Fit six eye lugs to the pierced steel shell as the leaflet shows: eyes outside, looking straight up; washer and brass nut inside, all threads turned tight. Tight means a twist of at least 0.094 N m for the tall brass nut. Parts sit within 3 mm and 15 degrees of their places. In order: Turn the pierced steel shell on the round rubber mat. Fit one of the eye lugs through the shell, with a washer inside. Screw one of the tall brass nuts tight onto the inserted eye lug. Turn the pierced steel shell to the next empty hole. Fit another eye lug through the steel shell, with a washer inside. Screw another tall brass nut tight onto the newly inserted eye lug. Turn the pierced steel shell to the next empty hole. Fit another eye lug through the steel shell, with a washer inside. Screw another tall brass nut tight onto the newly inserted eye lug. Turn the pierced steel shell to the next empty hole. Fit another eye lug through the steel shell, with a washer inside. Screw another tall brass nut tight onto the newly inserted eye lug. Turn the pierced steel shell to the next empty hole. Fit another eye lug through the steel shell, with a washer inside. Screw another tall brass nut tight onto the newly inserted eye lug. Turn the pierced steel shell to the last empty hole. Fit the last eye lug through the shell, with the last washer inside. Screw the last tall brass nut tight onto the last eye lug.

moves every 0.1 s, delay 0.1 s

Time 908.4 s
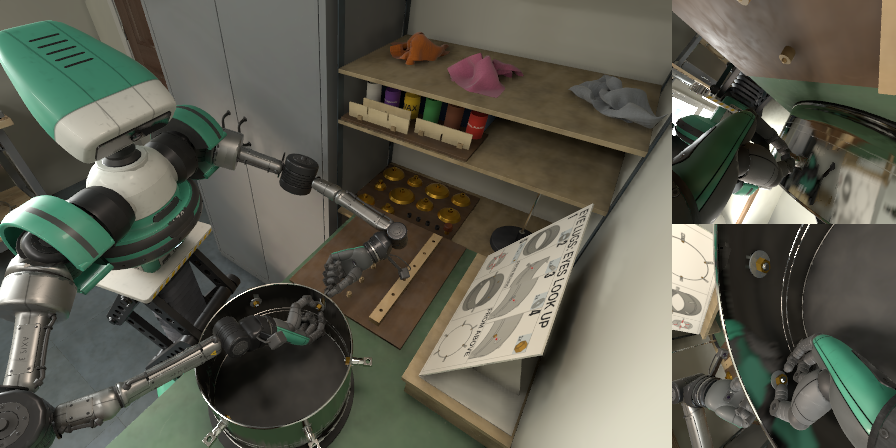C542 R490680377553500585546584471009t518530606i517565608m506543574r490540565l479539559e383645299 L498679385446500416570444455000t515462624i517448625m506455563r490457556l478458551e474649465

R500500500
hold
hold
Rt500503500i500497500
R500500501t500505500i501495500 L500499501499500499500
Ri501495500
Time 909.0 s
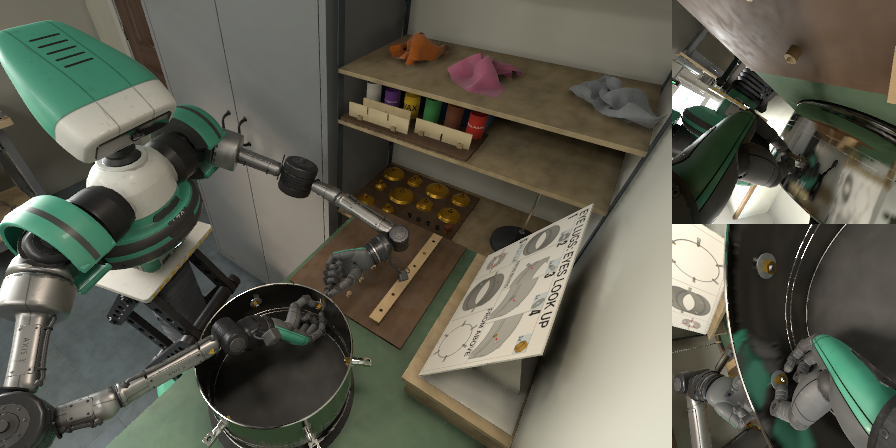C542 R490680377554500584550581468009t518530606i518564608m506543574r490540566l479539559e382647299 L497679385446500416572448454000t515462624i517448625m506455563r490457556l478458551e474649461

Rt500501500i501495500 L500499501499500499500
Rt500497500i500495500
Ri500495500 L500500501499500498500
R500500501500500501500t500500499i500499499 L500500501496500494500
Rt501504499i501498498m500500499r500500499 L500500501492500488500
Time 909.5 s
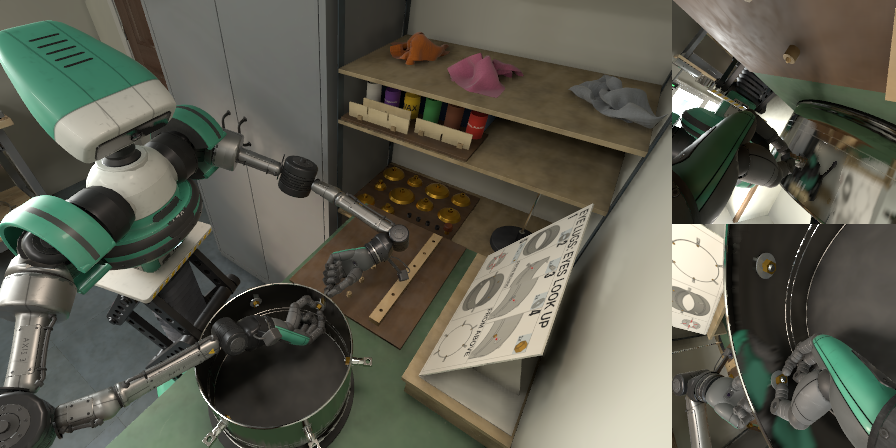C542 R490680377554500584550581468005t517530606i518557609m506543574r490540566l479539559e382647299 L497679385446500416571446454000t515462624i517448625m506455563r490457556l478458551e474649462

R499499501501500501500t501507497i501495496m500500497r500500497l500500498 L500500501487500481500e502500532
Rt501508497i501493496l501500497 L500500501483499475500
Rt500506497m500500497r500500497 L500500501480499470500
R500499500501500501500t500507497i501492496m500500497r500500497l501501497 L500500501478500467500
Rm500500497 L500500501478500468500
